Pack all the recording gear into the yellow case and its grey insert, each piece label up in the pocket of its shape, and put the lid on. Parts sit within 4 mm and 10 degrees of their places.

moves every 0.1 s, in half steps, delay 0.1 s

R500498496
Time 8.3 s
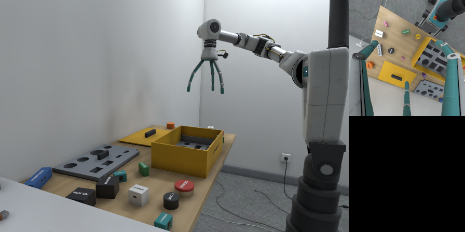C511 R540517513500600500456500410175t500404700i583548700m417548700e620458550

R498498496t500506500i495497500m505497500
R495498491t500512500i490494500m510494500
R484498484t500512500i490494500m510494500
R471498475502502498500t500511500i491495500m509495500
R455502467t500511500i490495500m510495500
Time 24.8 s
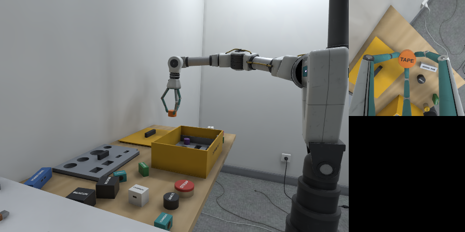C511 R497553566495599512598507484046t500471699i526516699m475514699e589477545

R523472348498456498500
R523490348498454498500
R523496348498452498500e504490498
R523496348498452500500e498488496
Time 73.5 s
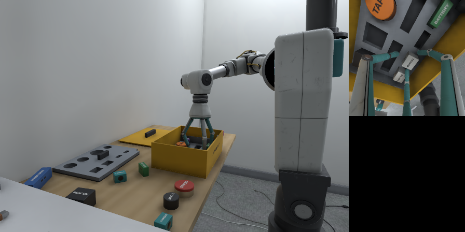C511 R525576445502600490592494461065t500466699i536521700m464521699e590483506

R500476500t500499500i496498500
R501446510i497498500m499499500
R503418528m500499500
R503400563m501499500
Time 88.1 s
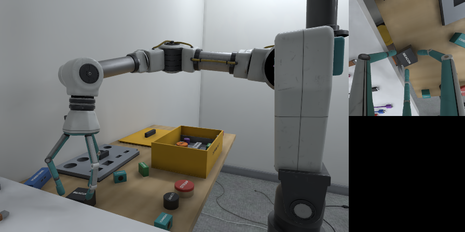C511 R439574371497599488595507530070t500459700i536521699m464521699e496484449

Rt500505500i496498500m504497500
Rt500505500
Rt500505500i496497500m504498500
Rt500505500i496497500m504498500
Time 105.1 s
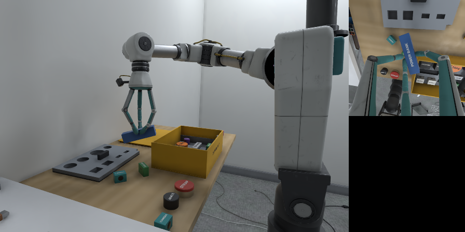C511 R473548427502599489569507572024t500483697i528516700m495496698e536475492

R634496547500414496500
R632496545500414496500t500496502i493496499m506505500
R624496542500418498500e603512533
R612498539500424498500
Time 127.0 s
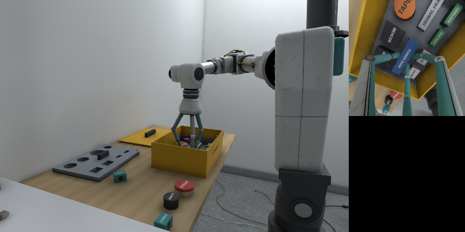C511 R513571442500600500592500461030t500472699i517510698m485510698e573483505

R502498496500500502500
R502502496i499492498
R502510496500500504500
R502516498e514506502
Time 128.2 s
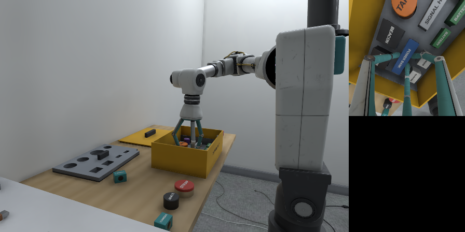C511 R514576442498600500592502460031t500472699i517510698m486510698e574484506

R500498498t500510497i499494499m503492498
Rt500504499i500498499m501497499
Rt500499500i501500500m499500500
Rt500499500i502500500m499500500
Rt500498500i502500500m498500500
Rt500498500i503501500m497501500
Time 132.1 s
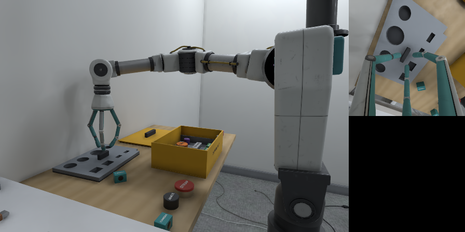C511 R431569446500600500594500465038t500474699i522513699m478513699e515484476

R503538494
R503540494
R502532496
R500520496t500502500i498499500m502499500
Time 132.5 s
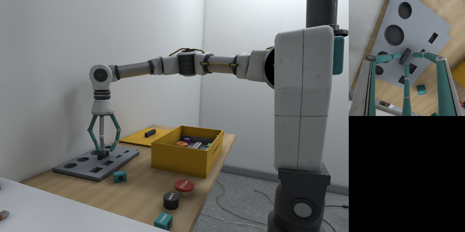C511 R431575446500600500594500466038t500474699i522513699m478513699e514487476

Rt500505500i496498500m504498500
hold
Rt500505500i496498500m504498500
Rt500505500i496498500m504498500
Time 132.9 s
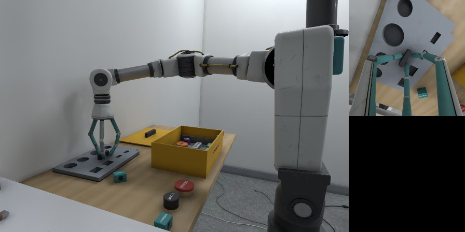C511 R431578446500600500594500466030t500479699i519511699m481511699e514488476

Ri496498500m504498500
Rt500499500i496498500m504498500
Rt500498500i496498500m504498500
Ri496498500m504497500
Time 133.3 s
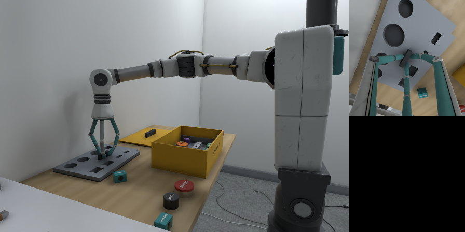C511 R431578446500600500594500466021t500482700i514508699m486509699e514488476

Ri496498500m504497500
Ri496497500m504497500
Ri496497500m499500500
Ri496497500
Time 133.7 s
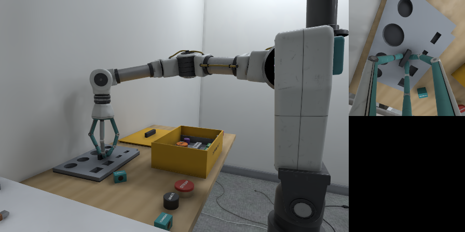C511 R431578446500600500594500466016t500480700i510506699m490506700e514488476

Ri496497500
Ri495497500
Ri495496499
Rt500505499i494495497m506496498
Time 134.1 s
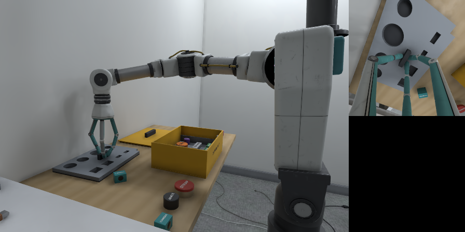C511 R431578446500600500594500466015t500480700i506505700m488507700e514488476

Rt500514496i485490492m516491494
Rt500521492i476485486m525486488
Rt500522492i475484486m522486489
Rt500522492i475483486m522486489
R502494498
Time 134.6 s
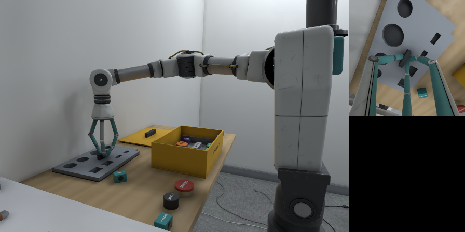C511 R431578446500600500594500466006t500483698i503504699m495504698e514488476

R502488498i476482486
R504470498m522486488
R510450497
R524426499
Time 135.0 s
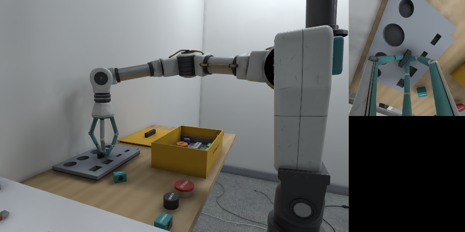C511 R431576446500600500594500466006t500483698i503504699m495504697e514487476

R542406503
R568394507
R587390510500500498500
R602400509500502496500
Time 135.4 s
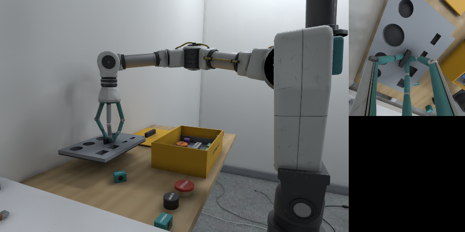C511 R439560447500600501594501466006t500483698i503504699m495504697e520480481

R606412510e577454547
R610436510500502496500e579464547
R609456512501502494500
R611476512501502494500
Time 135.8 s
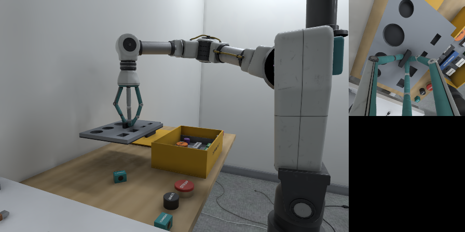C511 R458546449501600501594500465006t500483698i503504699m495504697e534471490

R609488512501504494500
R610494510501504494500
R610496510501504494500
R607496512501502494500i477481487
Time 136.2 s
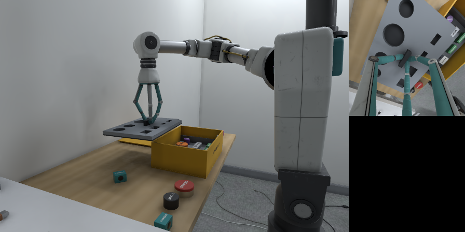C511 R477544452503600501593497463006t500483698i502504699m495504697e549470497

R607498512501502494500e586510528
R607496512501502494500e592510526
R610496510e598510523
R606498510500502496500
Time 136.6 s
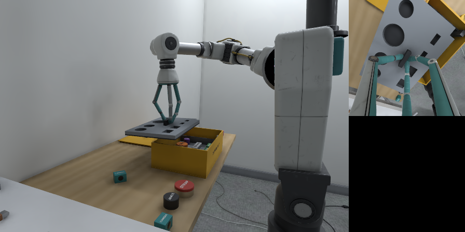C511 R497545454506600502592495462006t500483698i502504699m495504697e564471502

R600496509
R588496508
R574496506
R554498504500500498500
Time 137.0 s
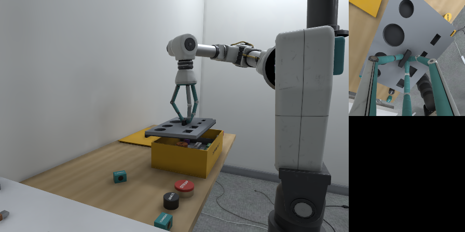C511 R514545456507600502592494461006t500483698i502504699m495504697e580474505

R536500502
R518504500
R508508497500500498500
R504510496
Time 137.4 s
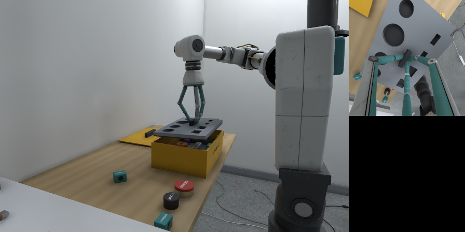C511 R520546457507600502592494461006t500483698i502504699m495504697e587477505

R502508496i478480486
R500504498
hold
R500498498
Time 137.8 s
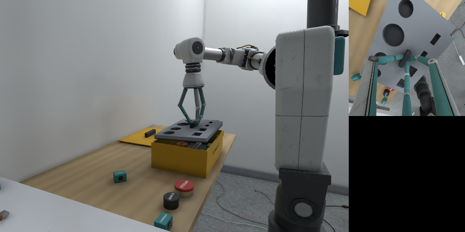C511 R520547457508600502592493461006t500483699i503504699m495504697e587478505

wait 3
R500498496
hold
R500500496502498500500
R500502496504496498500
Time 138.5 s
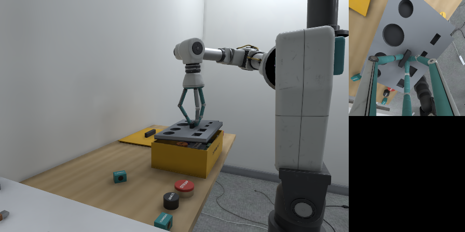C511 R520548457508600502592493461006t500483699i503504699m495504697e587478505

R500506496504496498500
R500508496
R500510496502498500500
R500510496
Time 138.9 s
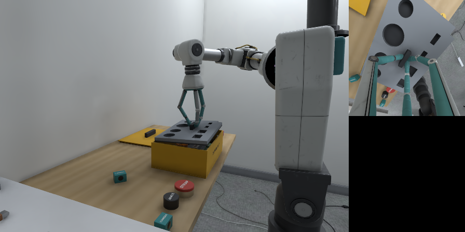C511 R520549457509600504593493463006t500483699i503504699m495504697e586478505

R498508496
R496506496
R494502495
R491500493
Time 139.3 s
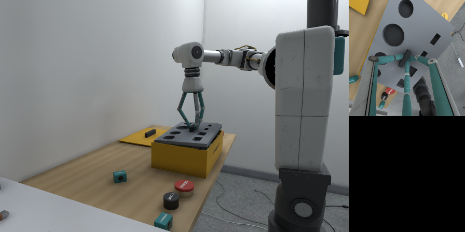C511 R520551457509600504593493463006t500483699i503504699m495504697e585478505

R491500493
R495500493500500502500
R498504496500500504500
R500508496499500508500
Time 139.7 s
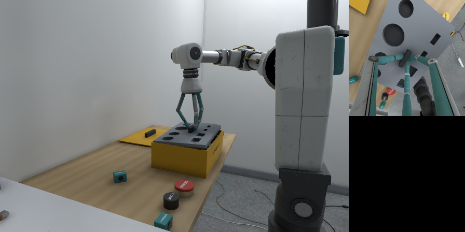C511 R519552457509600504593493463006t500483698i503504699m495504697e584478505

R502510496499500510500t500521493i478479486
R502510496499500510500
R502508498499500508500
R504506498499500506500
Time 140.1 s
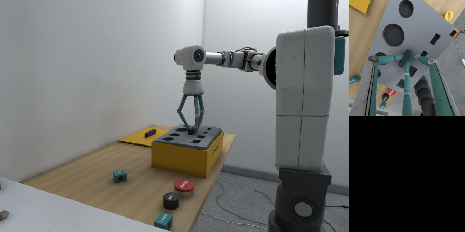C511 R519554457504600503593497463006t500483698i503504699m495504697e587480506

R504504498499500506500
R506504499
hold
hold
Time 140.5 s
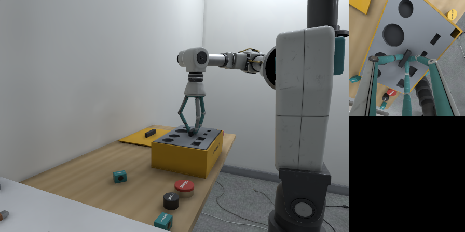C511 R519556457501600503593500463006t500482699i503504699m495504697e591482506

hold
R500500496
R500504496
R500516496
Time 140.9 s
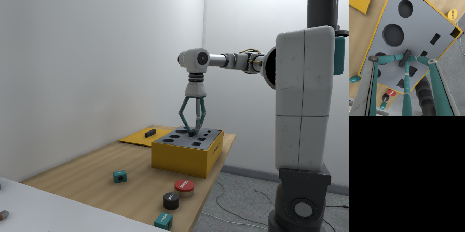C511 R520557457501600503593500463006t500482699i503503699m495504697e591482506

R500524498
R502528498
R500526498e506504501
R502520496
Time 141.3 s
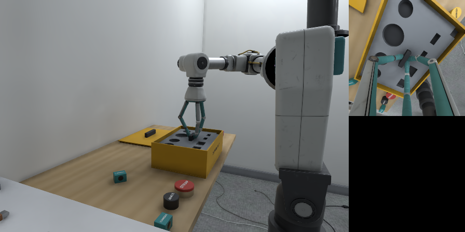C511 R520561457501600503593500463006t500482699i503503699m495504697e591483506

R500514496
R500508498
hold
hold
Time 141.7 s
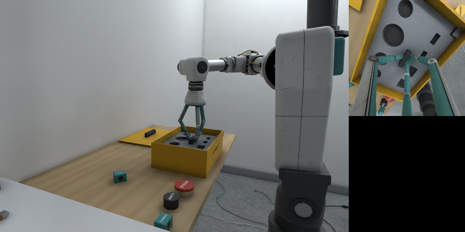C511 R520564457501600503593500463006t500482699i503503699m495504697e591483506

R500500498t500516495i483484490m517490492
Rt500506498i494494497m506496497
Rt500499500i501500500m499500500
Rt500499500i501500500m499500500
Rt500498500i502500500m499500500
Rt500498500i502500500m498501500
Rt500494500i507503500m493503500
Rt500492500i517508500m486507501
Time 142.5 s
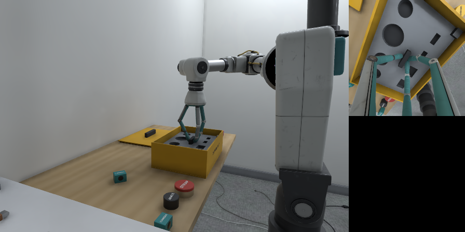C511 R520565457501600503593500463013t500479699i505506699m492506698e591483506

Rt500494500i519508500
Rt500499500i510504500m493504501
R502496496t500502501m498501501
R502488496t500503501
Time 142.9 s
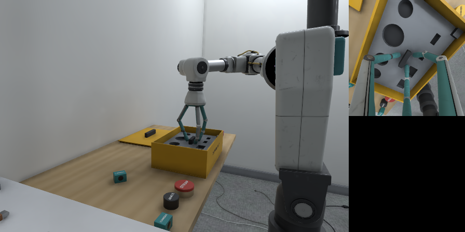C511 R519565457501600503593500463039t500473699i523513699m479512699e591483506

R502476498
R508454505
R518440518500496500500t500497499i502501500m497501500
R540446541500492500500m497502500
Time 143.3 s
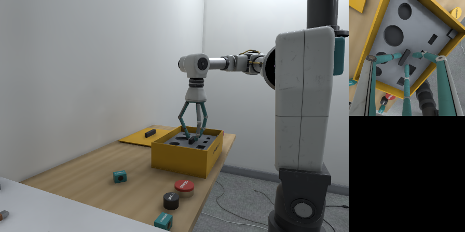C511 R520560458501600503593500463037t500475700i522513699m479512699e592483506

R563464565498486500500t500497500
R581482585498480500500i501501500
R592492599498476500500
R597494603498474500500
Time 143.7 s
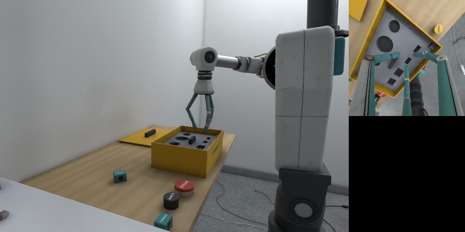C511 R531554470500600502596500472044t500471700i524514699m476514699e609488503

R597496603498476500500
R590498596500478500500e607558439
R579504585500484498500
R561520565500490498500
